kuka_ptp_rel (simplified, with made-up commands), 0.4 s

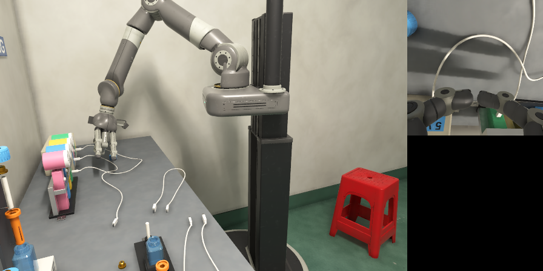R joints 33 49 25 111 -6 15 -137, 613 -38 72, 25 25 -94, -48 87 10, 5, tips 0 -15 157, 30 124 158, 0 13 160, -30 124 157. Torso joints 829. Base. Camera 234 1105 462, -6 -96 -28, -100 7 -4

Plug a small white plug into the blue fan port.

PTP_REL {A1 1.94, A2 0.96, A3 8.24, A4 9.22, A5 -2.77, A6 -9.07, A7 -2.30}
GRIP(4.5)
